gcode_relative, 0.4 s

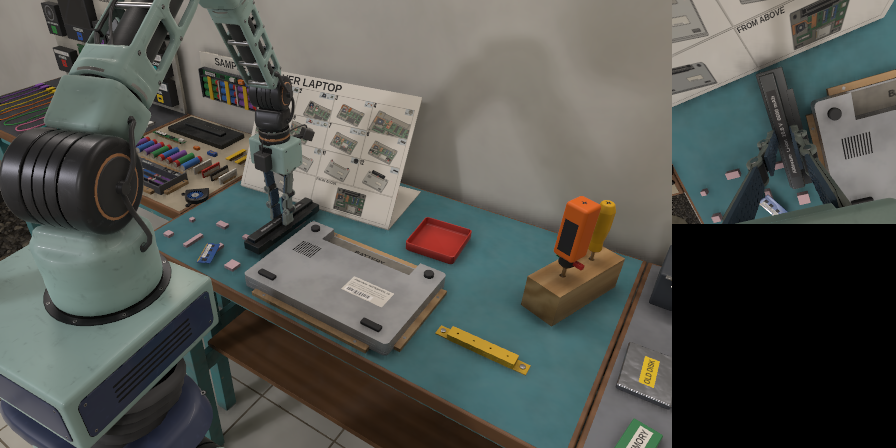R 541 109 50, 1 0 -100, -12 -99 0, 23. Base. Camera -277 -503 709, 72 41 -56, 49 -87 -2

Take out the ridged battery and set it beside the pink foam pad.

G91 G1 X0.3 Y0.5 Z1.0 A0.0 B0.0 C0.0 S44.5
